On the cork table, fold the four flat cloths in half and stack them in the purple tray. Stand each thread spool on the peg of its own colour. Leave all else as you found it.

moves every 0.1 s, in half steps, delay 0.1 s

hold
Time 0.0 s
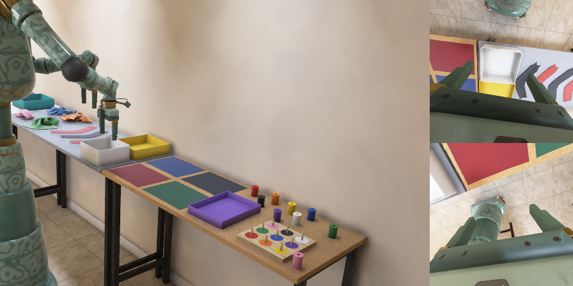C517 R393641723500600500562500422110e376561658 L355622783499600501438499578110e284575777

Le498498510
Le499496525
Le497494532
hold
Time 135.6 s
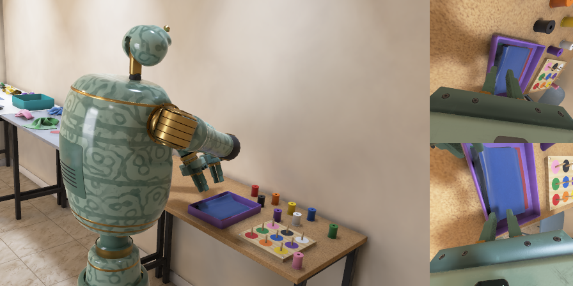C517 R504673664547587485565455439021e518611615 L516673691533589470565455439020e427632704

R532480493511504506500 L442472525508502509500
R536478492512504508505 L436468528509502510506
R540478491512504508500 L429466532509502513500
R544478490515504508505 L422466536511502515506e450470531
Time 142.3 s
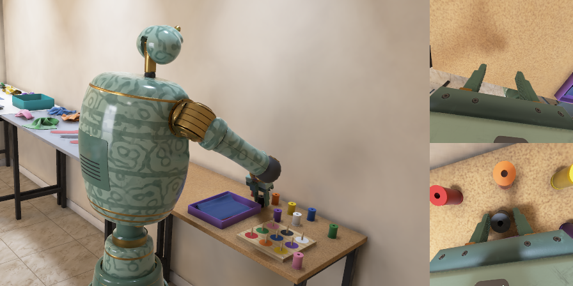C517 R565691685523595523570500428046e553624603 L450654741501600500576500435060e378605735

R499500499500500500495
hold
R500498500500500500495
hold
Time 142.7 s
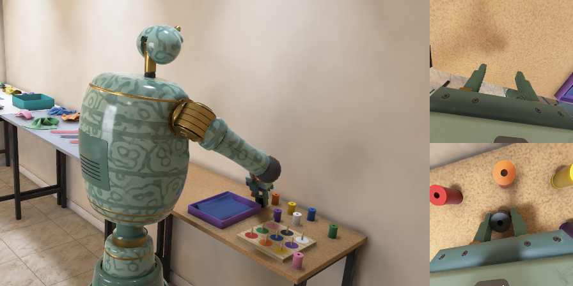C517 R565691685523595523570500428036e553624603 L450654741501600500576500435060e378605735

R500498500501500499495
hold
hold
hold
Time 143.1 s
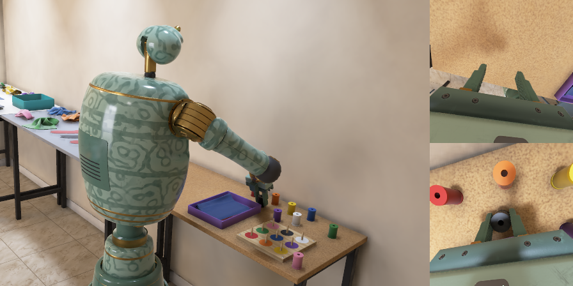C517 R565691685523594523570500428032e553624602 L450654741501600500576500435060e378605735

R500494500
R500488500
R499478499
R500470497
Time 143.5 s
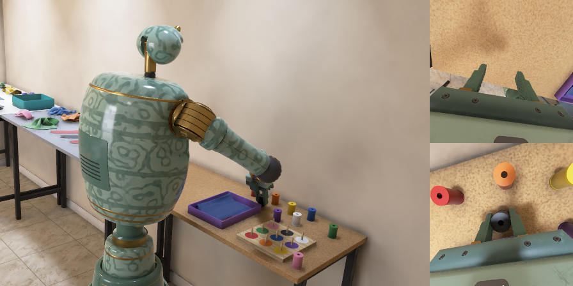C517 R565689685524594523570500428032e553624602 L450654741501600500576500435060e378605735

R502458496
R503450492
R505442479
R510440464
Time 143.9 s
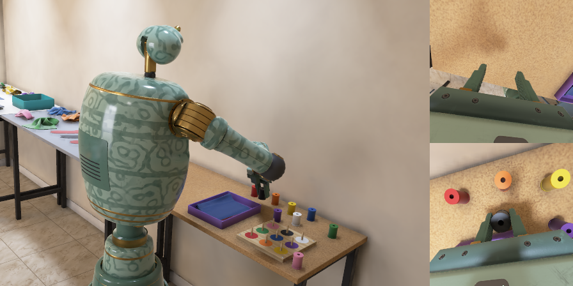C517 R565680684524594523570500428032e555621601 L450654741501600500576500435060e378605735

R516452443
R521470427
R524486419
R523496418e515480422
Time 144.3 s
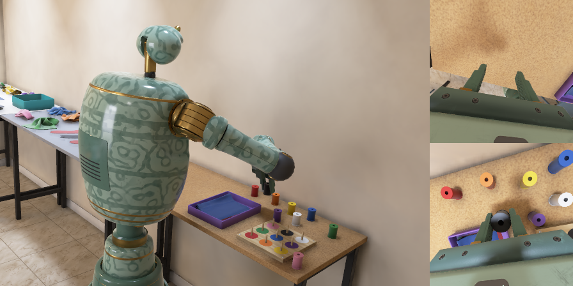C517 R569671672524594523570500428032e561616589 L450654741501600500576499435060e378605735

R524502416
R524502416
R524502416
R524502416
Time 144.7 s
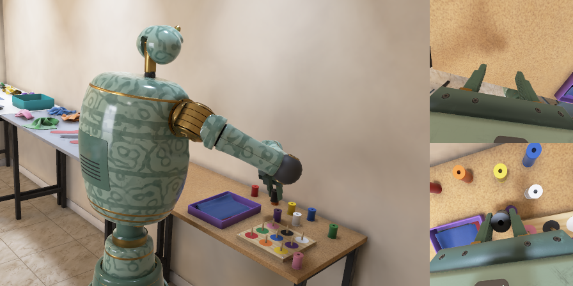C517 R574671654524594523570500428032e563612572 L450654741501600500576499435060e378605735

R524502416
R523502418
R522502423
R519504429499500501500
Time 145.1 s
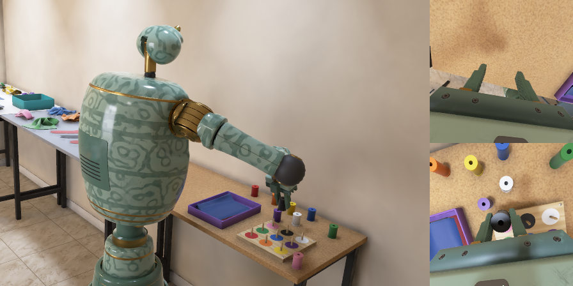C517 R579672637524594523570500428032e561607555 L450654741501600500576499435060e378605735

R517510439
R514516450
R511520461
R509518471
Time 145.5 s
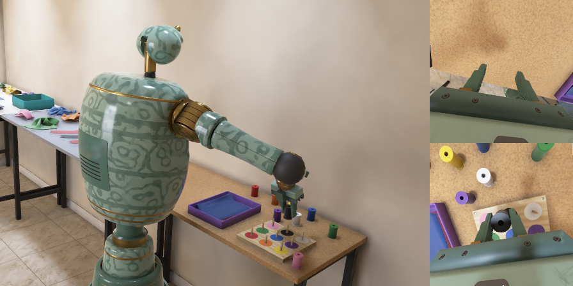C517 R582674624523595523570500428032e558602545 L450654741501600500576500435060e378605735

R505514479
R504508486
hold
hold
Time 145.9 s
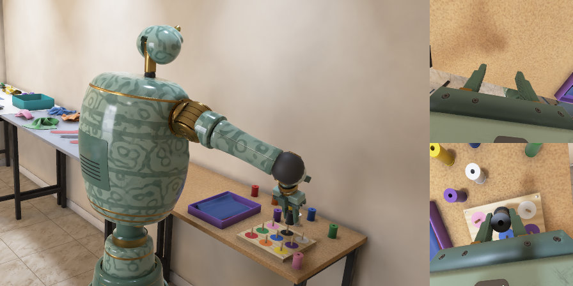C517 R583677621523595523570500428032e557601542 L450654741501600500576500435060e378605735

hold
R496500501
R493500501
R493502501
R496502501
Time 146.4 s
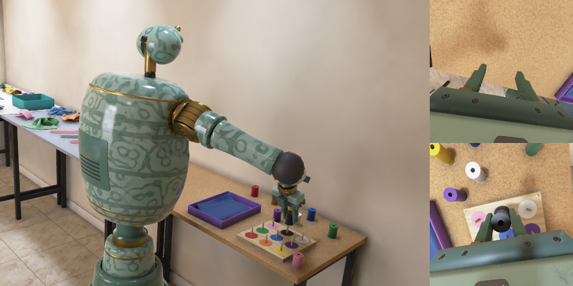C517 R583677621523595523570500428032e557601542 L450654741501600500576500435060e378605735

R496506501
R497510500
R500516500
R500518500
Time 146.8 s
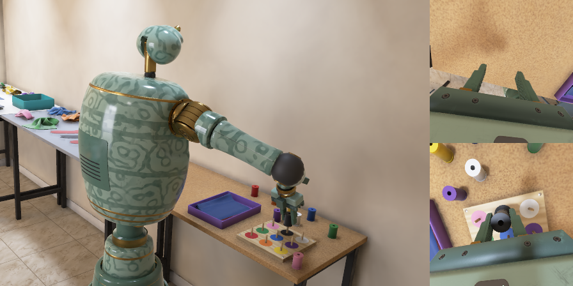C517 R582679621523595523570500428032e557602542 L450654741501600500576500435060e378605735

R500518500
R500512500
R499506499
hold
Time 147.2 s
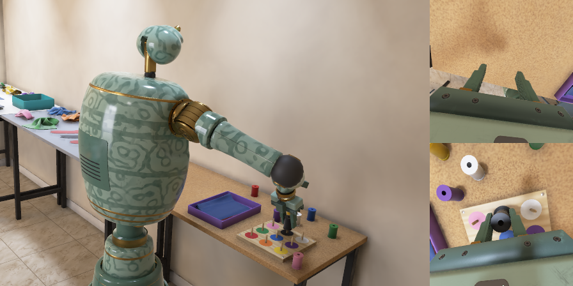C517 R582682621523595523570500428032e557604543 L450654741501600500576500435060e378605735

hold
hold
R500504500
R500508500
R500512500
